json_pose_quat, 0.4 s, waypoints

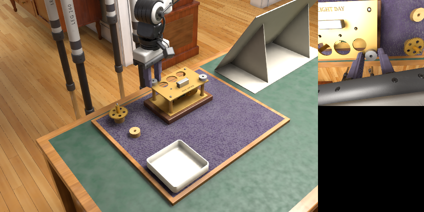R 692 -118 112, 0 0 -100, 27 -96 0, 32. Base. Camera 1427 -560 697, -66 41 -63, 56 83 -4
{"arm": {"position": [0.692, -0.118, 0.112], "rotation": [0.002, 0.991, 0.136, 0.000], "gripper": 0.032}, "base": [0.000, 0.000, 0.000]}

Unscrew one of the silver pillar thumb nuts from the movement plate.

{"arm": {"position": [0.692, -0.118, 0.111], "rotation": [0.002, 0.945, -0.326, -0.002]}}
